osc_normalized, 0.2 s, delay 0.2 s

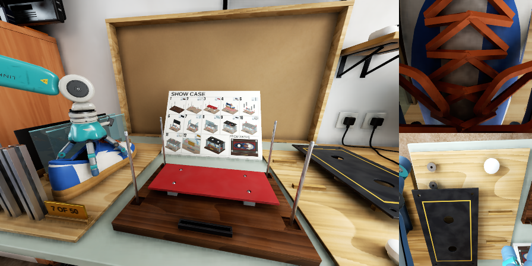R 363 -333 263, 1 -1 -100, 68 73 0, 126, tips 0 -71 123, 96 0 108, 0 71 123, -96 0 109. L 467 409 56, 0 1 -100, 75 -66 -1, 126, tips 0 83 117, 83 0 117, 0 -82 117, -82 0 117. Base. Head 12 17. Camera 169 19 263, 94 19 -30, 20 -98 0

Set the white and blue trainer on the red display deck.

[0.000, -0.001, -0.002, 0.000, 0.000, 0.000, -1.00, 0.000, 0.000, 0.000, 0.000, 0.000, 0.000, 0.000, 0.000, 0.000, 0.000, 0.000, 0.000, 0.000, 0.000, 0.000, 0.000, 0.000, 0.000, -1.00, 0.000, -0.028, 0.015, -0.029, 0.000, 0.016, 0.000, 0.025, 0.018, 0.023, 0.000, 0.017, 0.000, 0.000, 0.000, 0.000, 0.000]
